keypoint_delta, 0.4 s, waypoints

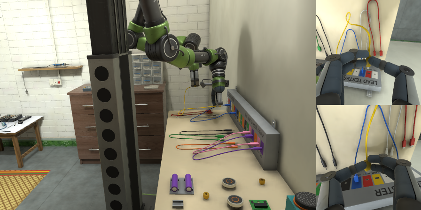R 268 340 1131, -1 99 17, 2 -17 99, 4, tips 0 -12 126, 12 7 130, -12 11 131. L 185 271 1276, 4 99 -13, 14 12 98, 0, tips 0 9 125, 12 -7 129, -12 -9 130. Base. Camera 1225, -1 27 96, 100 5 0

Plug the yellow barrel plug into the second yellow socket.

R421557435506496531508493521t500502500i500496498m500493495 L514523469496501517492504518t500483488i500515490m500518488 B500500500
